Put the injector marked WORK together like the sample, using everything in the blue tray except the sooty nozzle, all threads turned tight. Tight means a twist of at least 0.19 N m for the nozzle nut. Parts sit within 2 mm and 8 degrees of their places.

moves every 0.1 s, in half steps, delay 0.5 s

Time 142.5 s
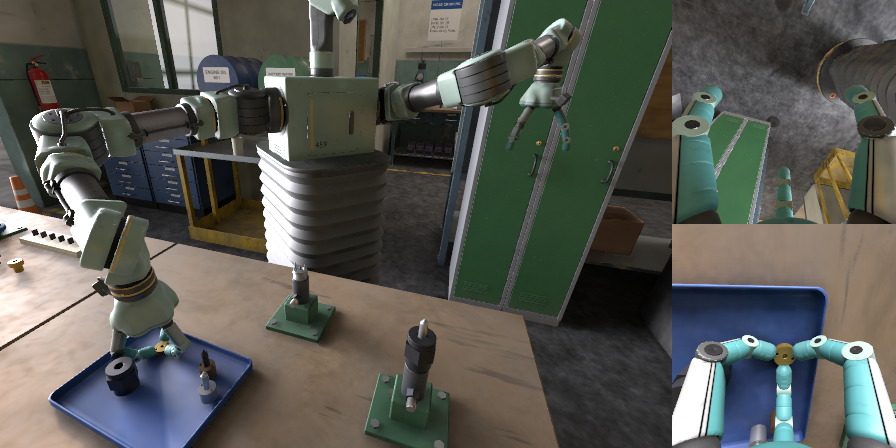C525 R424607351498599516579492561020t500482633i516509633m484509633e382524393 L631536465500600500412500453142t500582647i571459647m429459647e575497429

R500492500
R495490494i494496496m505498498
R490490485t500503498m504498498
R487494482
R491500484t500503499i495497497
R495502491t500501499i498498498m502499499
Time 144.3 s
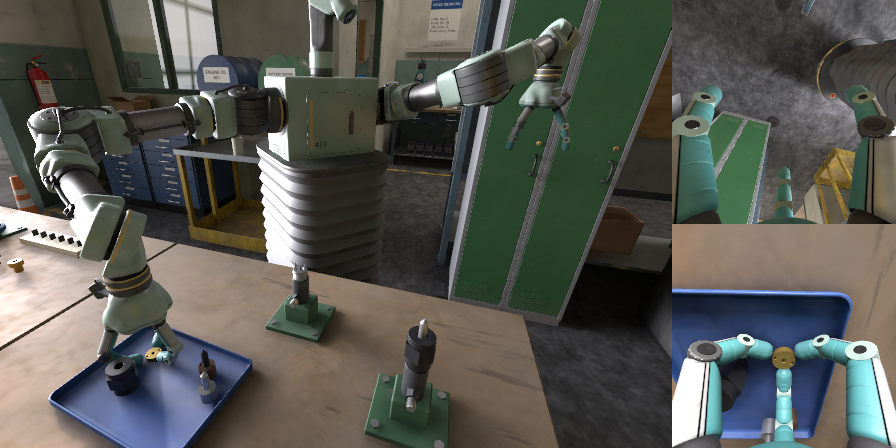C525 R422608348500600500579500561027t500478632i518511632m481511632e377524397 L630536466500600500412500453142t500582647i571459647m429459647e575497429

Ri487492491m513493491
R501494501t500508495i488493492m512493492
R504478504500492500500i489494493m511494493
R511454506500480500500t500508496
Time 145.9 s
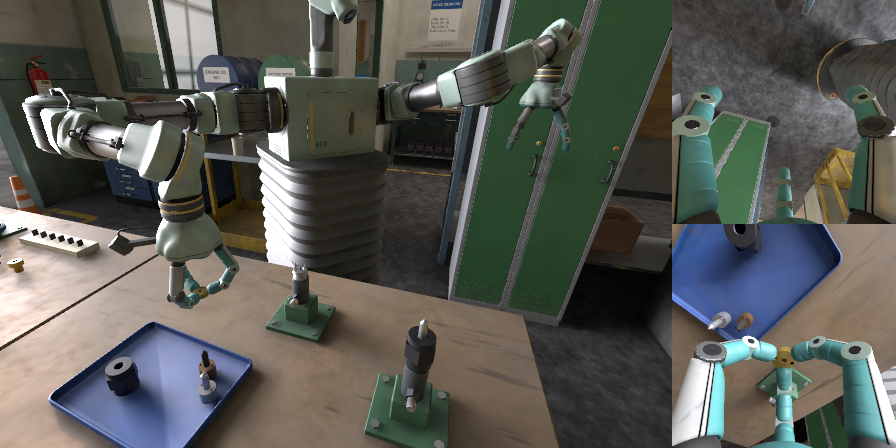C525 R446580357500600500503500600020t500482631i515509632m484509631e382517392 L631536465500600500412500453142t500582647i571459647m429459647e575497429

R588506539500434500500
R558518526500454500500
R529518514i492495495
hold
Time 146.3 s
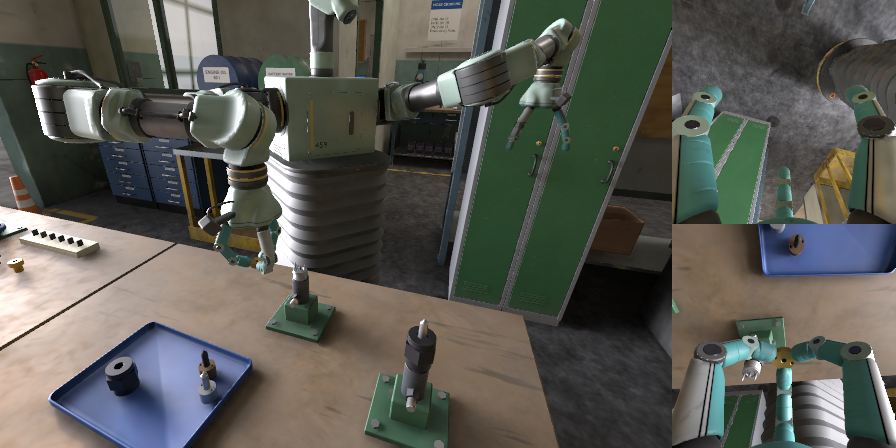C525 R469572367500600500435500576020t500482632i515509632m484509631e397510381 L630536466500600500412500453142t500582647i571459647m429459647e575497429

R503504503500496497500m508495495
hold
hold
hold
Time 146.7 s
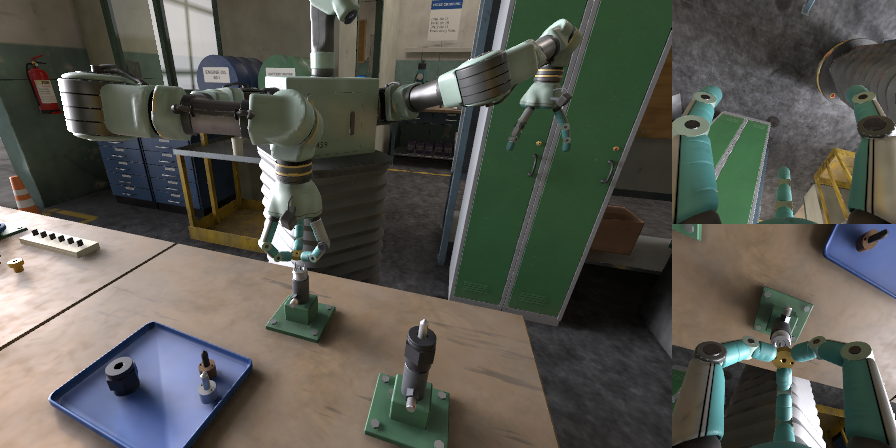C525 R483573373499600500412500547020t500482632i515509632m484509631e412508374 L631536466500600500412500453142t500582647i571459647m429459647e575497429

hold
hold
R497498503
hold
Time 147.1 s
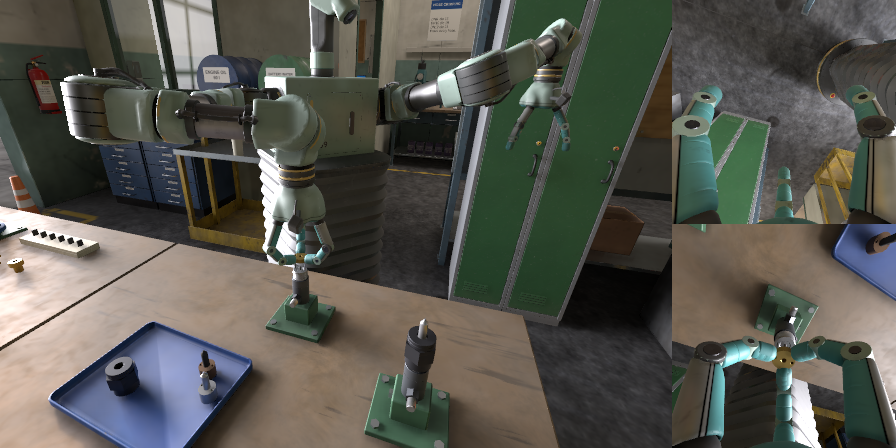C525 R484574373500600500410501544020t500482632i515509632m484509631e413509374 L631536466500600500412500453142t500582647i571459647m429459647e575497429

R497498503
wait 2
R500498503500502500500
R500498503500504500500
R500502503500506500500
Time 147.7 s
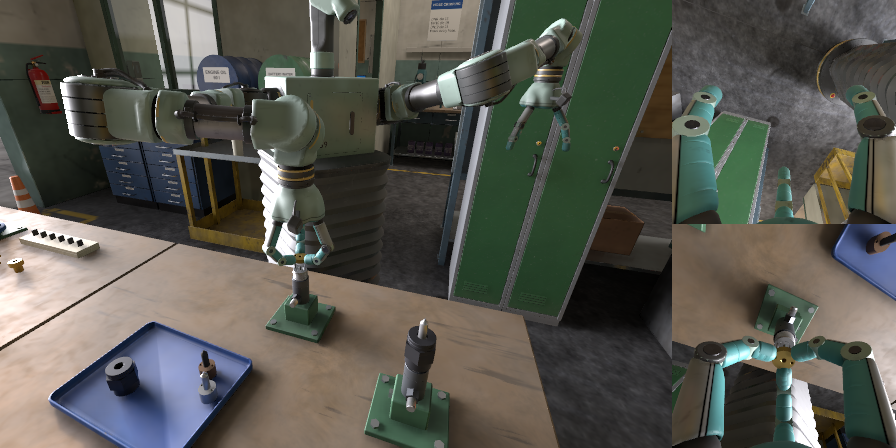C525 R483574373501600500410501544020t500482632i515509632m484509631e413509374 L631536466500600500412500453142t500582647i571459647m429459647e575497429

R497506503
R498510504
R500512503
R500512503
R500512503
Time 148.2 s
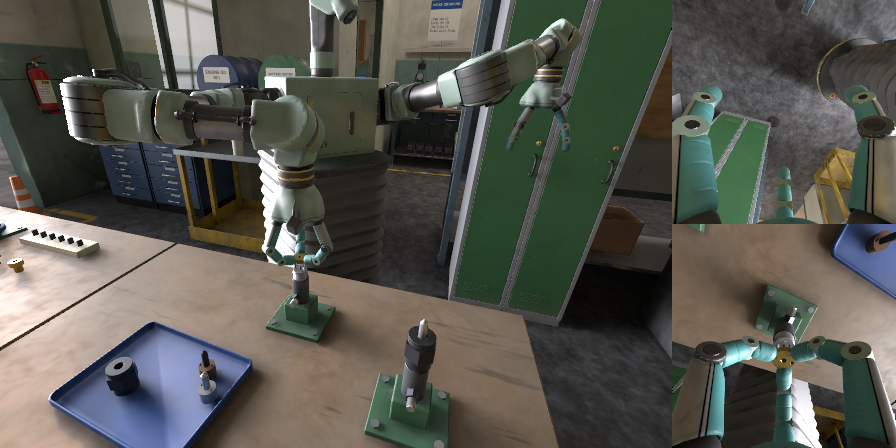C525 R483574373501600500411501545020t500482632i515509632m484509631e413509374 L631536466500600500412500453142t500582647i571459647m429459647e575497429

R500514503
R500512503
R500508503
R500504503
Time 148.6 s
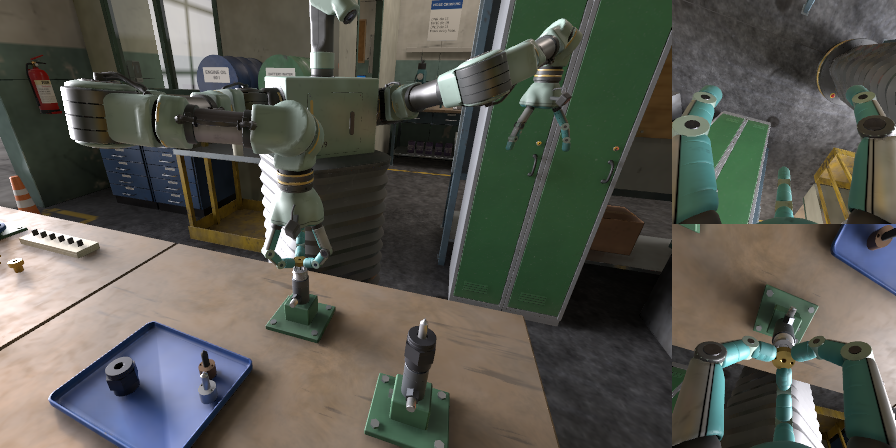C525 R483576373501600500412501547020t500482632i515508632m484509631e413510374 L631536466500600500412500453142t500582647i571459647m429459647e575497429

hold
hold
R500498503t500504498i494497497m506497497
Rt500501499i498499499m502499499
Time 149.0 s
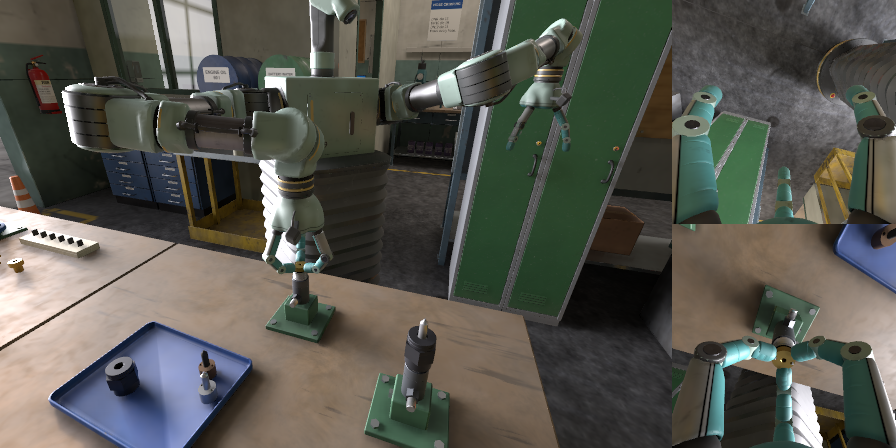C525 R483579373501600500411500547020t500482632i515508632m484509631e413512374 L631536466500600500412500453142t500582647i571459647m429459647e575497429

Rt500499500i501500500m499500500
Rt500498500i502501500m498501500
R500498503t500497500i503502500m497502500
Rt500494501i505503500m495503500
R500496503t500494500i505504500
Ri504503501m496502501
Rt500498500
R500494503t500502501m499500501
R499478501500506500500t500505500i497498499m503498499
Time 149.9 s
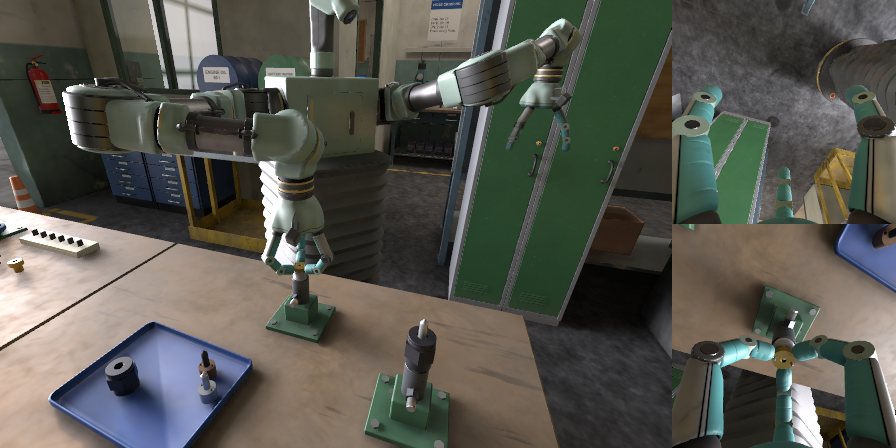C525 R483579373501600500412500547024t500479632i517509632m482510632e413512374 L631536466500600500412500453142t500582647i571459647m429459647e575497429

R495458497500512500500t500503500i498499500m502499500
R480446475500524500500t500503498i496498498m504498498
R463446450500534500500t500499500i500500501m500501500
R441466419500548500500m500500501
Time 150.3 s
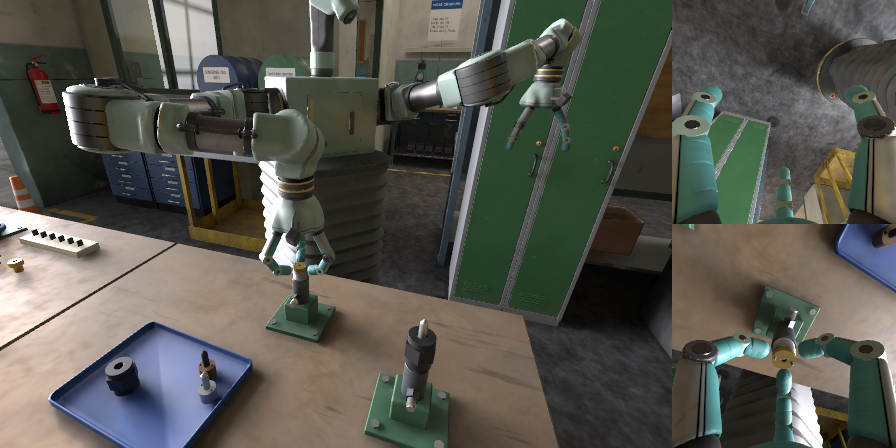C525 R483579373501600500411500547035t500474632i522513632m478513632e413512374 L631536466500600500412500453142t500582647i571459647m429459647e575497429

R424492396500558500500i501500501
R412520383500566500500
R409540380500570503500
R412556383499570501500
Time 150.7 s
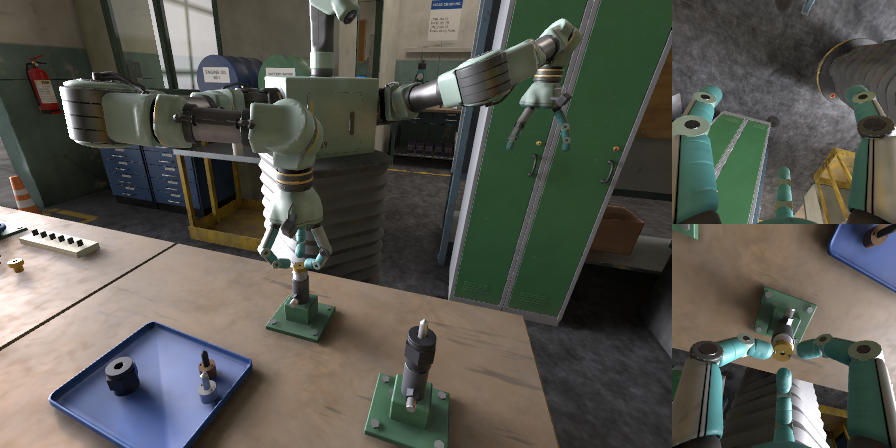C525 R482574372501600500414501552030t500478632i520512632m480511632e412510374 L631536466500600500412500453142t500582647i571459647m429459647e575497429

R417566389499568501500
R426572402499560501500
R439572420499552501500
R459564445499538501500
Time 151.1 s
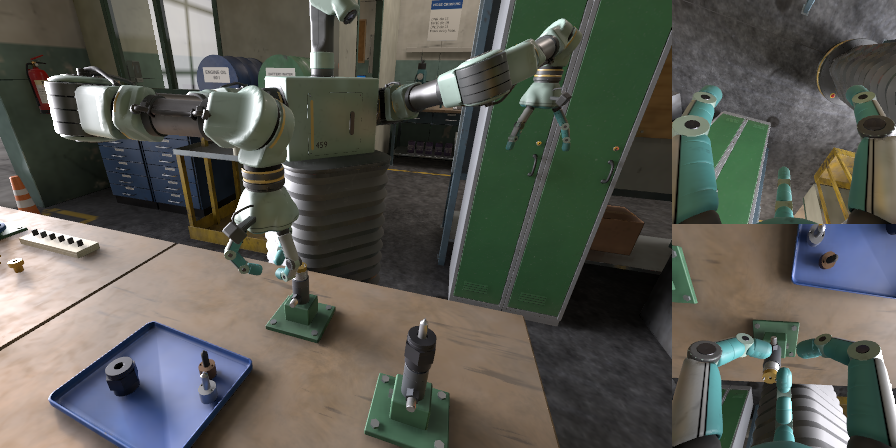C525 R472571356501600500434500575031t500477632i520512633m480512633e404510378 L631536466500600500412500453142t500582647i571459647m429459647e575497429

R476550467497526500500
R490532485497514500500
hold
hold
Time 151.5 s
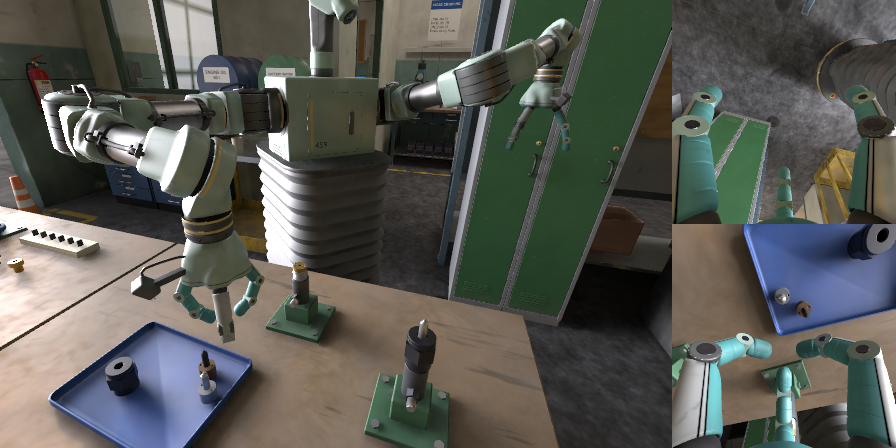C525 R458582337500600501467499594031t500476632i520512633m480512633e401516379 L630536465500600500412500453142t500582647i571459647m429459647e575497429

hold
R500498503
hold
hold
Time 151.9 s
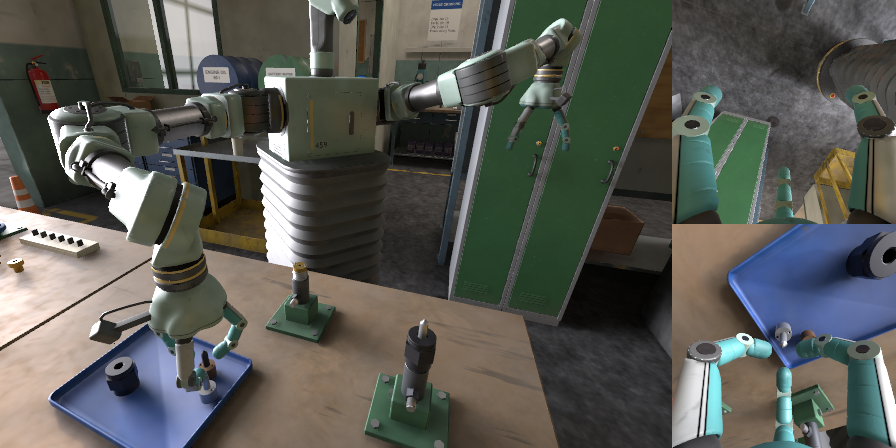C525 R452592329500600500485500599031t500476632i520512633m480512633e402521378 L630536465500600500412500453142t500582647i571459647m429459647e575497429

hold
R501514504
R501532504
R501550504e516522494
R500554503e517522493
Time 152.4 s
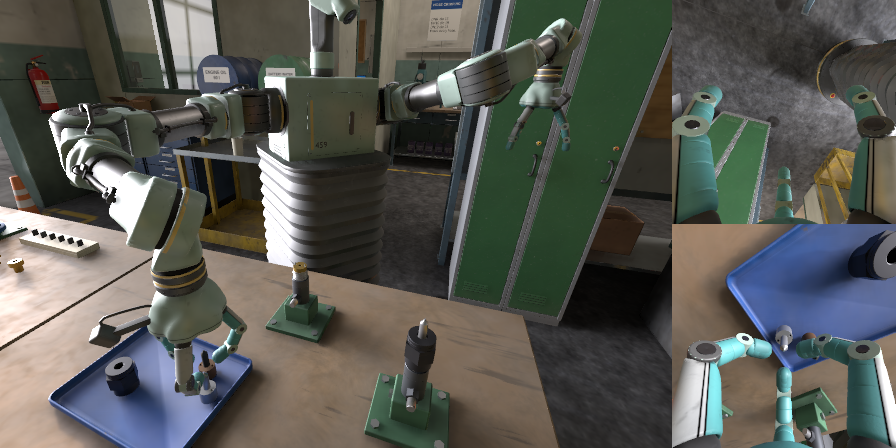C525 R452593329500600500485500599031t500476632i520512633m480512633e402521378 L630536466500600500412500453142t500582647i571459647m429459647e575497429

R501548504
R501540504
R501524504
R501512501t500504500i496498500m504498500
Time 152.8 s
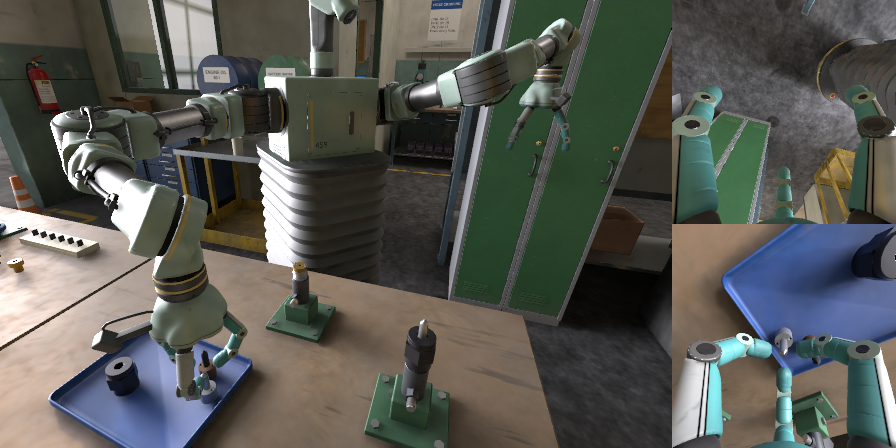C525 R452596329500600500485500599031t500476632i520512633m480512633e402522378 L630536466500600500412500453142t500582647i571459647m429459647e575497429

R501504501500502500500t500505500m505497500
R500500503500504500500t500505500i495498500
R500498503t500501500i499499500m501500499
Rt500502498i494497496m506497496
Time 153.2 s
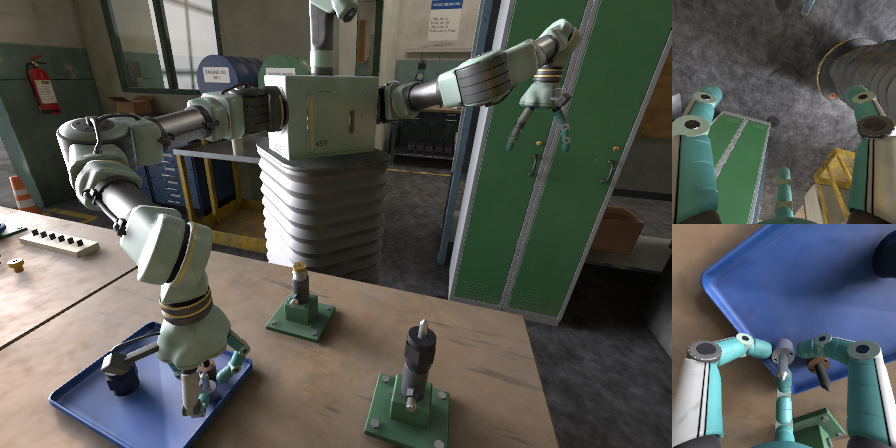C525 R452604329500600500485500599031t500476632i520512633m480512633e404525378 L630536465500600500412500453142t500582647i571459647m429459647e575497429

Rt500506495i490494492m511494492
Rt500508495i488493492m512493492
Rt500507496i490494494m510494493
Rt500506497i491495495m509495494
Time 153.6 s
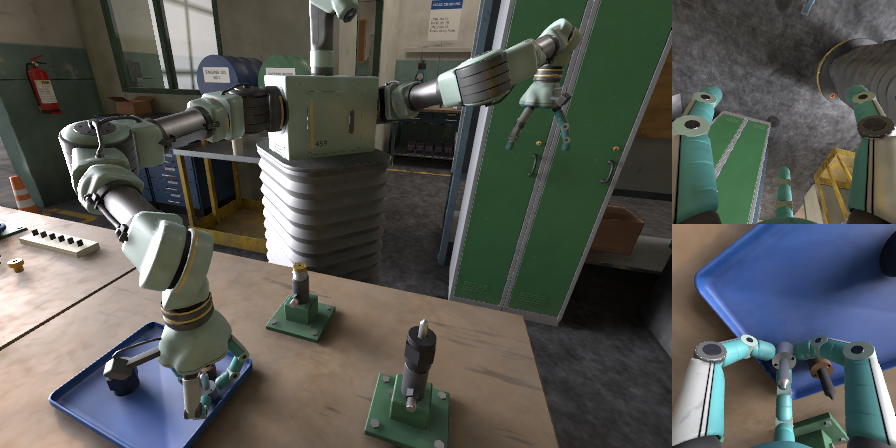C525 R452606329500600500487500599023t500481633i517510633m483509633e404526378 L630536466500600500412500453142t500582647i571459647m429459647e575497429

hold
Rt500505497i492496495m508495495
R503494503
Ri493496496m508496496
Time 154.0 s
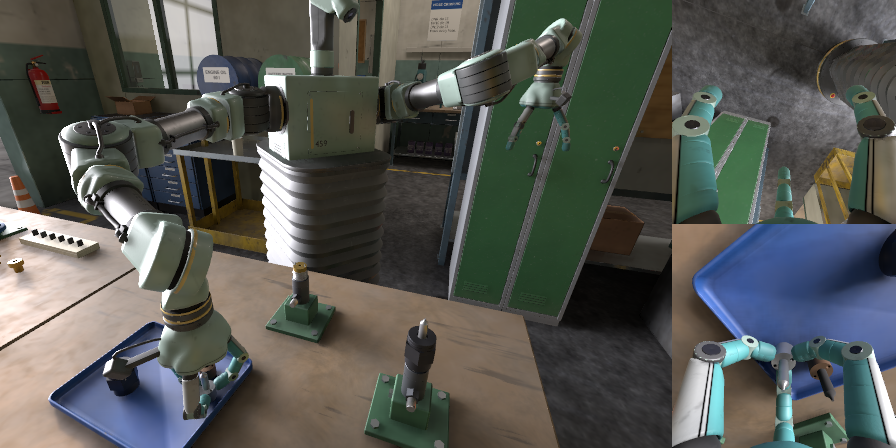C525 R452606329500600500487500599020t500482631i515509631m485509631e404527378 L630536465500600500412500453142t500582647i571459647m429459647e575497429

Rm507496496
R501494504t500504498
Ri494496496
hold
hold
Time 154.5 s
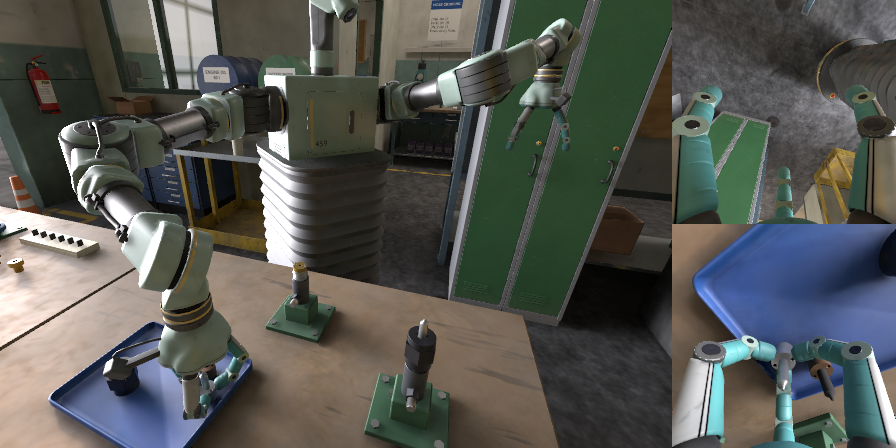C525 R452606329500600500487500599020t500481631i515509631m485508632e404526378 L630536465500600500412500453142t500582647i571459647m429459647e575497429

R502476506
R506450510
R517414525i494497497m506496496
R530388543500498500500
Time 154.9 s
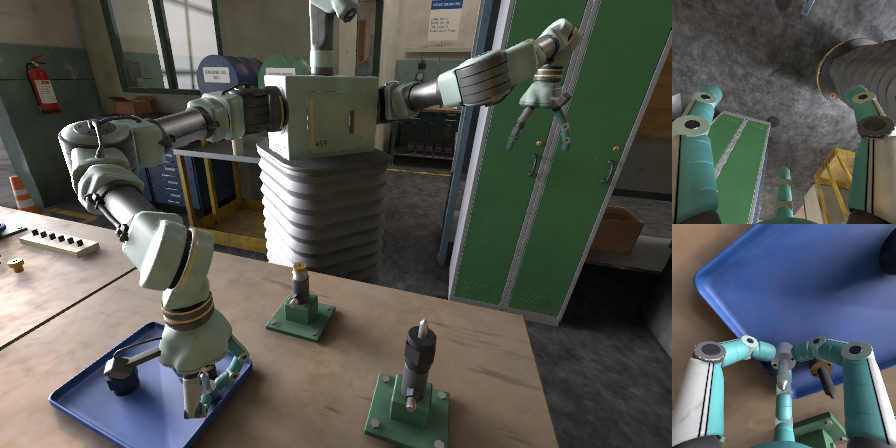C525 R452606329500600500487500599020t500481631i515509631m485508632e404526378 L630536465500600500412500453142t500582647i571459647m429459647e575497429

R549378567500496500500t500505497i493496496m507496495
R562380587500494500500i492495495m509495495
R572394602500492500500t500506496i491495494m509495494
R579406612501492501500
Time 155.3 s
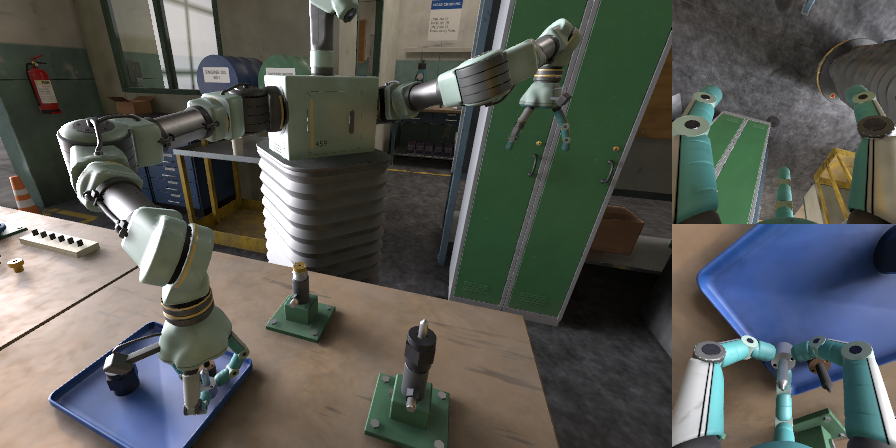C525 R452603330500600500487500599020t500481632i516508631m485508632e404525378 L630536465500600500412500453142t500582647i571459647m429459647e575497429

R584422618501492501500
R588436623501494501500
R584458618
R576478609501496499500
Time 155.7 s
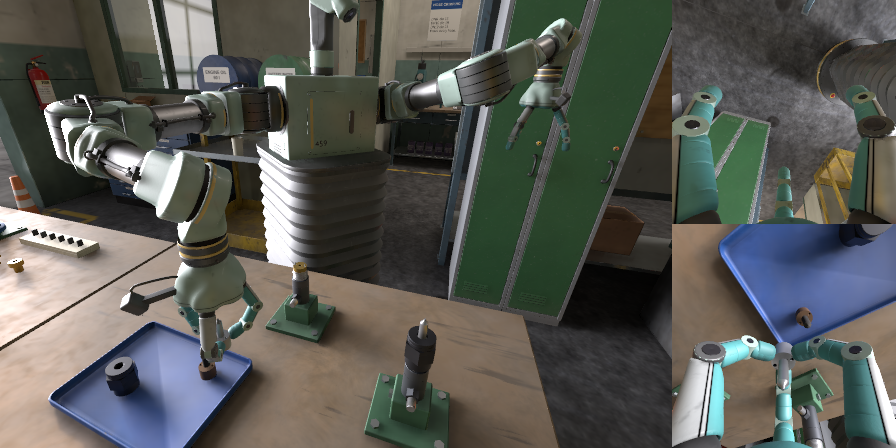C525 R459585338500600500485500599020t500481632i516509632m485508632e401517379 L630536466500600500412500453142t500582647i571459647m429459647e575497429

R555502582501496499500
R536516556e536506487
R518518529
R508512512
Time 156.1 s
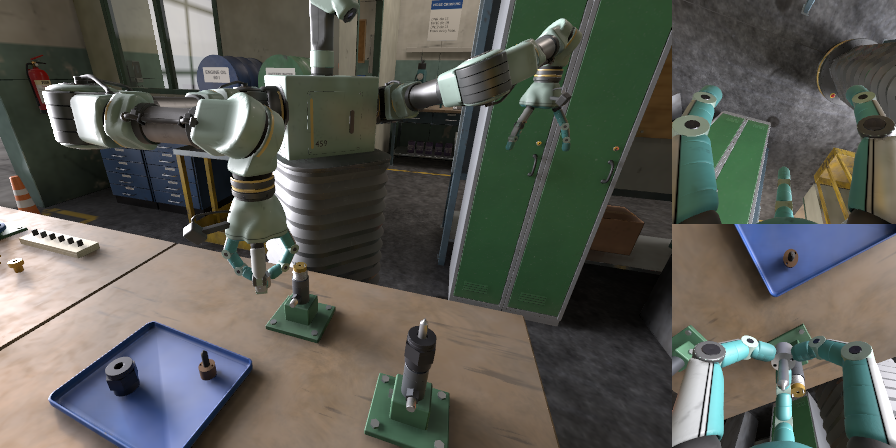C525 R472571357500600499481501598020t500481631i515509631m485508632e405511377 L630536466500600500412500453142t500582647i571459647m429459647e575497429

hold
hold
R500498503
hold
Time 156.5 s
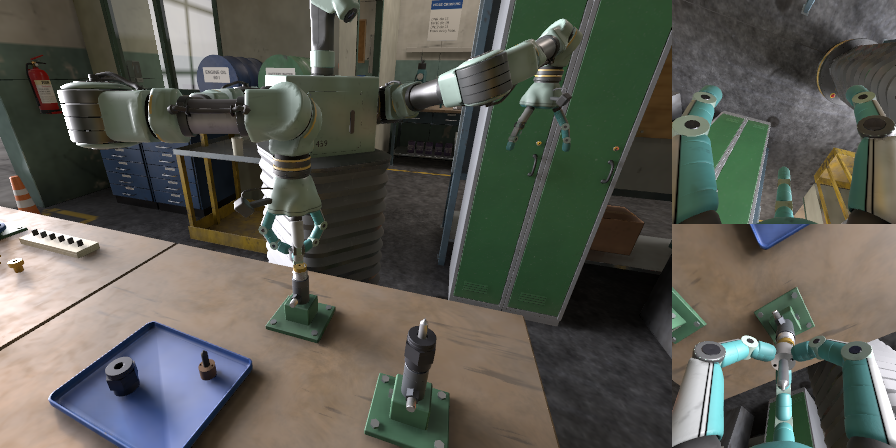C525 R483570372500600500479500598020t500481631i515509631m485508632e412511374 L631536466500600500412500453142t500582647i571459647m429459647e575497429

hold
hold
hold
R499498501
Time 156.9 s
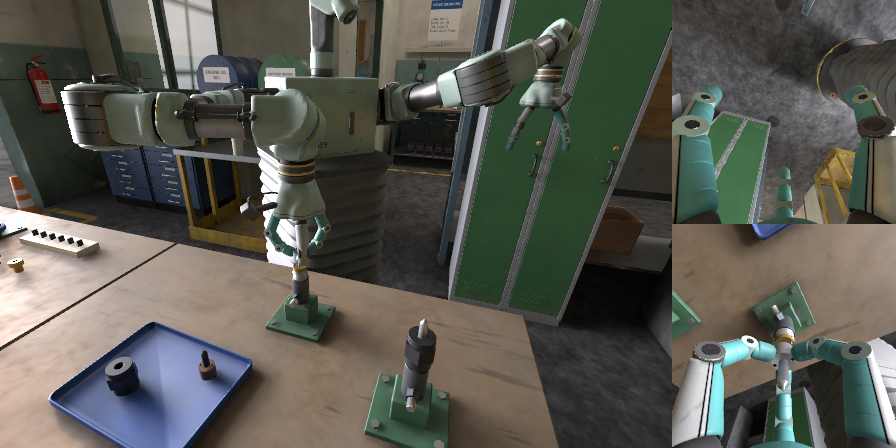C525 R484572373500600500479500598020t500481631i515509631m485508632e413511374 L631536466500600500412500453142t500582647i571459647m429459647e575497429

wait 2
R498498504500496500500
R498500504499492499500
R498502504500490497500
R499506501
R499508501
R499510501
R500510503
hold
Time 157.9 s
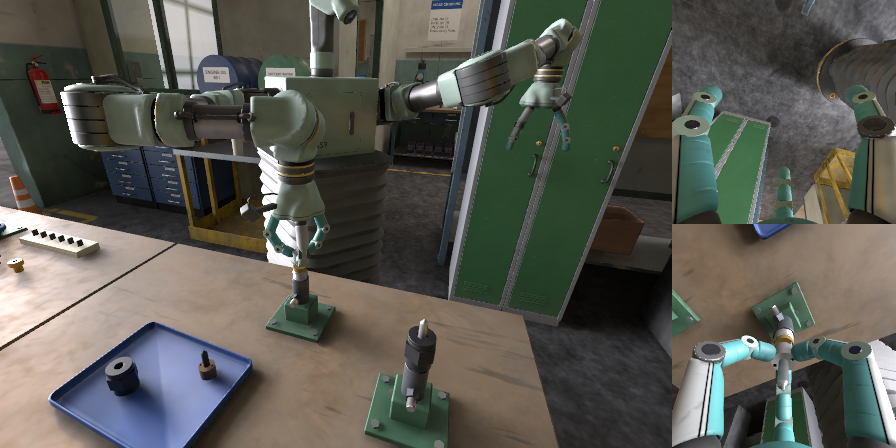C525 R483573373501600500477500597020t500481631i515509631m485508632e413512374 L631536466500600500412500453142t500582647i571459647m429459647e575497429

hold
hold
Rt500505498i494495496m507496496
R500496503t500502499i498498499m503498499
